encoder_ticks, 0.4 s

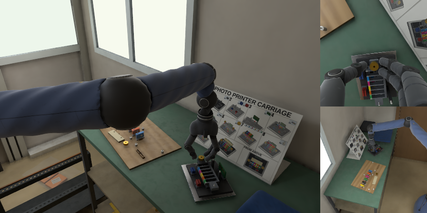R joints 73 129 -91 75 -79 14 154, -49 -1079 74, 0 1 -100, -45 -89 -1, 30, tips 0 -28 177, 15 23 178, -15 24 178. Torso joints 627. Base. Camera -692 -567 736, 79 -39 -47, -45 -89 -1
2879,3515,1016,2902,1149,2205,3801,30,0,-28,177,15,23,178,-15,24,178,627,0,0,2048

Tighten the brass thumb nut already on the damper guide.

2818,3521,1013,2919,1197,2248,3682,28,0,-26,177,15,24,178,-15,25,178,627,0,0,2048
